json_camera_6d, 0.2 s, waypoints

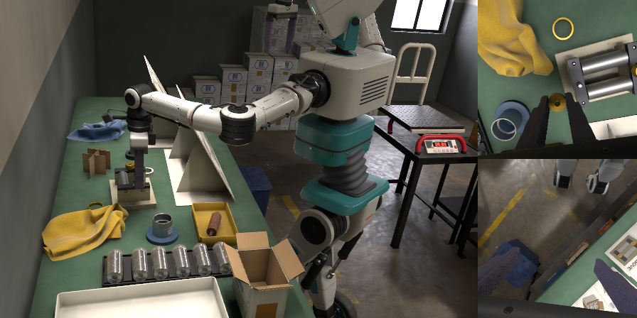R 154 -434 1810, -9 90 43, -67 26 -69, 128. L -290 66 1345, -9 90 42, -19 -43 88, 28. Base. Camera 769, 9 -90 -43
{"right": {"position": [0.154, -0.434, 1.810], "rotation": [0.738, 0.349, -0.578, -0.669, 0.264, -0.695], "gripper": 0.128}, "left": {"position": [-0.290, 0.066, 1.345], "rotation": [-0.979, 0.001, -0.205, -0.185, -0.434, 0.882], "gripper": 0.028}, "base": [0.000, 0.000, 0.000]}

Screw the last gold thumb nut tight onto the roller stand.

{"right": {"position": [0.154, -0.434, 1.810], "rotation": [0.738, 0.349, -0.578, -0.669, 0.264, -0.695], "gripper": 0.128}, "left": {"position": [-0.296, 0.059, 1.353], "rotation": [-0.869, 0.133, -0.477, -0.486, -0.420, 0.767], "gripper": 0.000}, "base": [0.000, 0.000, 0.000]}
